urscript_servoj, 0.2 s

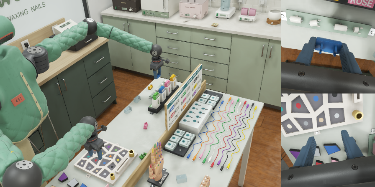R joints 93 31 -116 129 -104 70 23, 513 -22 149, 0 0 -100, 98 -21 0, 50. L joints 80 88 -102 85 91 -68 -19, 594 849 117, 0 0 -100, -28 -96 0, 46. Torso joints 828. Base. Camera 1163 -902 1246, -31 76 -57, 94 32 -9
servoj([1.6306, 0.5374, -2.0173, 2.2562, -1.8087, 1.2196, 0.3940]) # right
rq_move(138) # right
servoj([1.4048, 1.5378, -1.7746, 1.4863, 1.5953, -1.1910, -0.3344]) # left
rq_move(147) # left
set_torso([0.828])
set_base([0.000, 0.000, 0.0000])

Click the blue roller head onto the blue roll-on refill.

servoj([1.6307, 0.5369, -2.0171, 2.2566, -1.8091, 1.2200, 0.3949]) # right
servoj([1.4164, 1.5230, -1.7384, 1.5577, 1.5666, -1.2391, -0.2335]) # left
rq_move(170) # left
set_base([0.000, 0.000, 0.0002])
